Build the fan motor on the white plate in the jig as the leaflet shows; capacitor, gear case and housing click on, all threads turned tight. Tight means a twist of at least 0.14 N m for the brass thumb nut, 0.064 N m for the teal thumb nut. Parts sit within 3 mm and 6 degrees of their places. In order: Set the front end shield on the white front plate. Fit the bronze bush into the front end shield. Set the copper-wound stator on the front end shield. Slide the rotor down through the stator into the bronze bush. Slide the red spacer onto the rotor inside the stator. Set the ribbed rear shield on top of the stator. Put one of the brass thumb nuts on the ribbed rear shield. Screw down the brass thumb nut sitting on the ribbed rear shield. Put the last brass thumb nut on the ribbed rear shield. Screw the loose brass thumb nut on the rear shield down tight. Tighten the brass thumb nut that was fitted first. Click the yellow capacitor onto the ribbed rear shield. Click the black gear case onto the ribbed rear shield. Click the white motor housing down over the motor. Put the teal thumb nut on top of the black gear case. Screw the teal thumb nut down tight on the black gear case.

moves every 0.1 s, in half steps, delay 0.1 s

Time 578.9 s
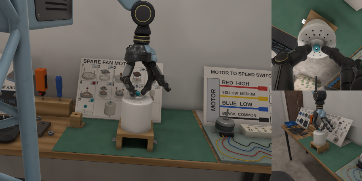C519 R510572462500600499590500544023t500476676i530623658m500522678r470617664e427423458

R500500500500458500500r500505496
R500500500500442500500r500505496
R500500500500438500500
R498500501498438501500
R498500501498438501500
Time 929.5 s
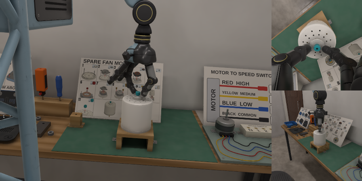C519 R511572462499600500413500549027t500474676i530622659m500524678r470625657e445408452

R499498498500412500500
R500498500500410500500
R499500498501408502500
R500500500500406503500
R500500500500404500500
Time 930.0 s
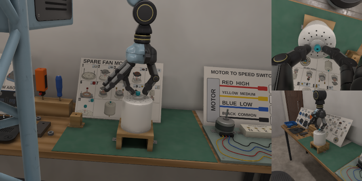C519 R511571462500600500405500468027t500474676i530622659m500524678r470625657e455402449

R498500501501402502500e550476477
R500500500501402502500
R503500498500400503500
R500500500500396503500e553480474
R498498501501394502500
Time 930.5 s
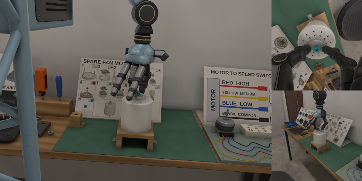C519 R511572462500600499468499405027t500474676i530622659m500524678r470625657e468397443

R500498500501392502500
R502500499501392502500
R500500500501400502500
R500500500501436502500
hold
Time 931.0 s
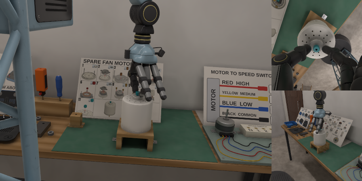C519 R511572462500600500558500419027t500474676i530622659m500524678r470625657e479394437

R497500500500498500500
hold
hold
R502500499
Rt500502500i500502498m500498500
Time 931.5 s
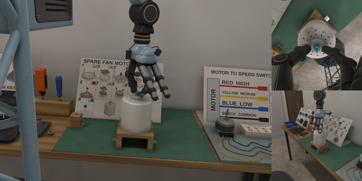C519 R511572462500600500561500421027t500474676i530622659m500524678r470625657e479394437

Rt500506500m500495500
Rm500495500
Rt500506500m500494500
Rt500506500m500494500
Rt500501500m500494500
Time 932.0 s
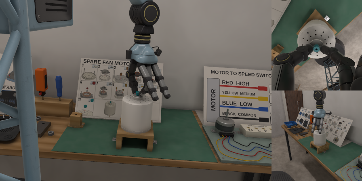C519 R511572462500600500561500421015t500480677i530621660m500518679r470625657e479394437

Rt500502499m500497499
Rt500504498i500500499m500495497r500496503
Rt500506498i500498501m500494497r500494505
Ri500498502r500493506
Rr500492506
Ri500501499r500493505
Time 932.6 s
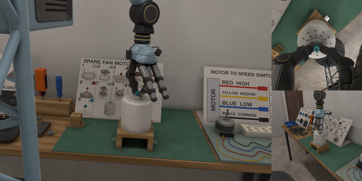C519 R511572462500600500561500421014t500480676i530616664m500517678r470617663e479394437

hold
Rr500497502
hold
hold
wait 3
R500500500500506500500
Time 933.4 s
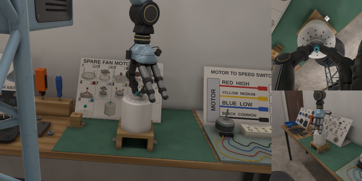C519 R511572462500600500561500421014t500480676i530613667m500517678r470612667e479394437

R500500500500520500500
R500500500500528500500
R500500500500532500500
R500498500499532498500
R502498499499532498500
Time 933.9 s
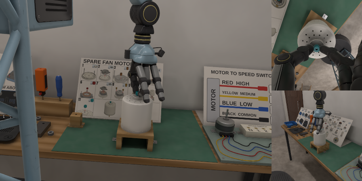C519 R511572462500600500541500409014t500480676i530613667m500517678r470612667e476395438

R500500500500530500500
R500500500500530500500
R500500500500532500500
R500500500500532500500
R500498500499530498500
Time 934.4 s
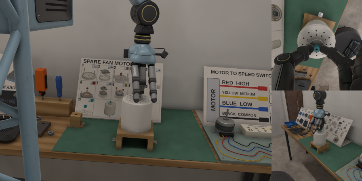C519 R511572462499600500513500401014t500480676i530613667m500517678r470612667e472396440

R500498500499530498500
R500500500500532500500
R500500500500532500500
R502500499500530500500
R500500500499530498500
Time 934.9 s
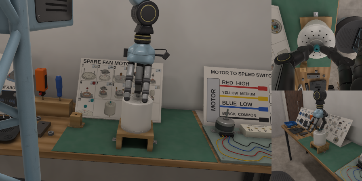C519 R511572462499600500484500401014t500481676i530613667m500517678r470612667e468397443

R500500500499532498500
R500500500502532499500
R500500500502524499500
R500498500500512500500
hold
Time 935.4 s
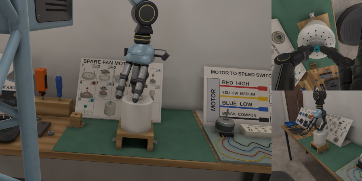C519 R511572462500600500462500408014t500481676i530613667m500518678r470611667e464398444

hold
hold
R500500500500514500500
R500500500500544500500
R501500502499566498500
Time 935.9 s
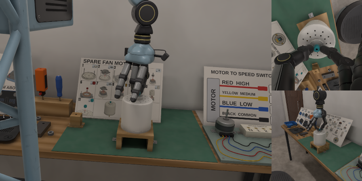C519 R511572462499600500449500414014t500481676i530613667m500518678r470611667e462399445

R501500502499572498500
R498500501499572498500
R500500500502572499500
R500498500500570497500
R500498500499570498500
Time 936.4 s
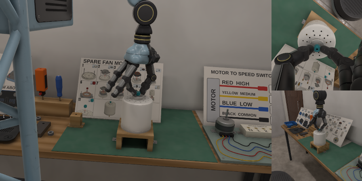C519 R510572462500600500407500464014t500481676i530613667m500518678r470611667e452404449

R500500500499572498500
R500500500500572500500
R500500500500572500500
R500500500499570498500
R500500500500570497500
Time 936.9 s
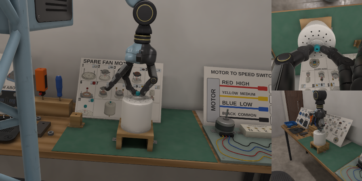C519 R510572462500600499404500529013t500481676i530613667m500518678r470611667e443409453

R500500500502572499500
R500500500500572500500
R499500498500572500500
R499500498499572498500
R500500500499572498500
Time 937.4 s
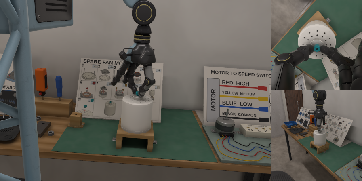C519 R510572462500600500443500582013t500481676i530613667m500518678r470611667e437414455

R500500500500570500500
R500500500500570500500
R500500500500572500500
R500500500499572498500
R500500500499572498500
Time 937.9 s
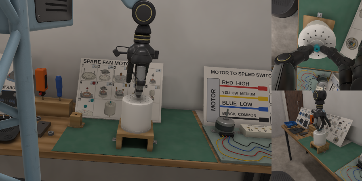C519 R510572462500600499505501600013t500481676i530613667m500518678r470611667e432418456

R500500500502572499500
R500500500502572499500
R500500500500568500500
R500500500500544500500
hold
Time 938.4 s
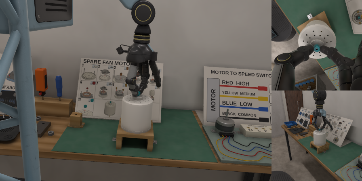C519 R510572462500600500560500580013t500481676i530613667m500518678r470611667e429421457

R502500499500502500500
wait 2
Rt500503499i500503498m500494498r500499501
Rt500501500i500501499m500498500r500499500
Rt500499500i500501500m500501500r500500499
Rr500501499
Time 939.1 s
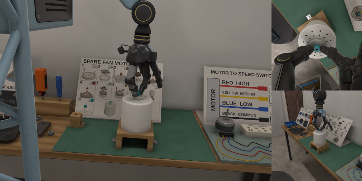C519 R510572462500600500560500580015t500480676i530612667m500518679r470610668e429421457

R500500500t500499500i500501499m500501500
Rt500499500i500499501m500501500
Rt500497500i500497502m500503500
Rt500497500i500498501
Ri500503498r500502499
Ri500510493m500500499r500507495
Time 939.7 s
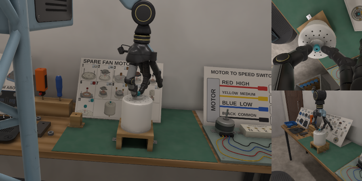C519 R510572462500600500560500580021t500477676i530612668m500522679r470612666e429421457

Ri500510492r500509493
Ri500507494r500509493
hold
Ri500505496r500504497
Ri500505496
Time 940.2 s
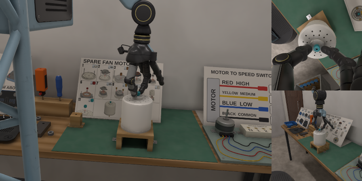C519 R510572462500600500560500580021t500477676i530620661m500521678r470624658e429421457

Rt500499499i500505496m500501500r500501499
Rt500497499m500503500
Rt500497500
Rt500498500
hold
hold
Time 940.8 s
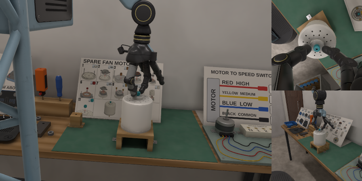C519 R510572462500600500560500580026t500474676i530624657m500524678r470624657e429421457

R500500500500496500500
R501500502500468500500
R501498502500436500500
R501498502500420500500
R500500500500416500500
R500500500500414500500e543464487
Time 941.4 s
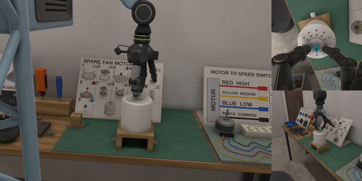C519 R510572462500600500518500598027t500474676i530625657m500524678r470625657e432418456

R500500500500414500500
R502498499500416503500e539470488
R499500498498416501500
R498500501500414500500
R500500500501414502500
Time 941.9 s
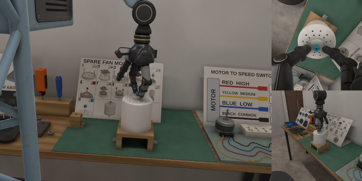C519 R510572462500600500443500582027t500474676i530625657m500524678r470625657e441410453

R502500499500424503500
R500500500500456500500
hold
hold
R500500497500500500500
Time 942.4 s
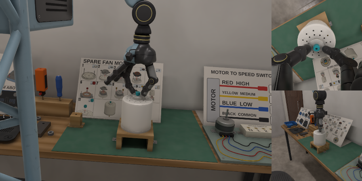C519 R510572462500600500413500550027t500474676i530625657m500524678r470625657e445408452

R502500499
hold
hold
R499500498502500506500
R499500498505500509500
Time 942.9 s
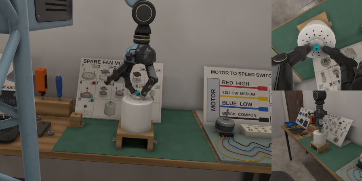C519 R510572462500600500413500550027t500474676i530625657m500524678r470625657e446407452

R502498499
hold
hold
hold
hold
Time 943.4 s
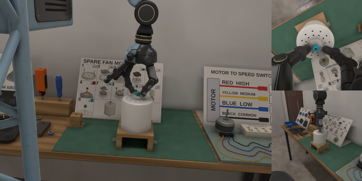C519 R510572462496600502413496550027t500474676i530625657m500524678r470625657e449407451

hold
Rt500501500
Rt500504500m500497500
Rt500505500m500496500
Rt500505500m500496500
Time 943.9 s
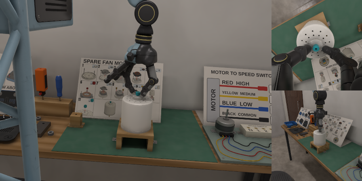C519 R510572462496600502413496550024t500476676i530625657m500523678r470625657e449407451

Rt500505500m500496500
Rt500501500m500496500
Rt500499500m500496500
Rm500496500
Rt500502500m500499500
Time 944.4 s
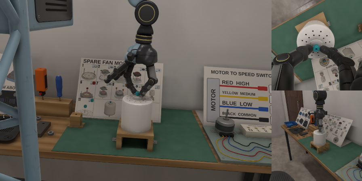C519 R510572462496600502413496550016t500478676i530625657m500517678r470625657e449407451

Rt500504499i500497503m500498499r500496503
Ri500495504r500493506
Rt500504499i500495504m500497499
Ri500496503r500495504
Ri500494504r500495504
Ri500494504r500496503
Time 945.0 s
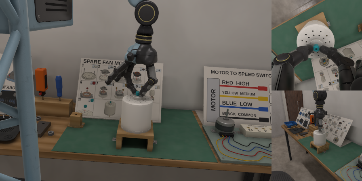C519 R510572462496600502413496550014t500479676i530619662m500517678r470617663e449407451

Rr500497502
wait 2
Rt500504498i500499501m500495498r500499501
Rt500506498i500496503m500494498r500495503
Ri500494504m500493498r500492505
Ri500492505r500492505
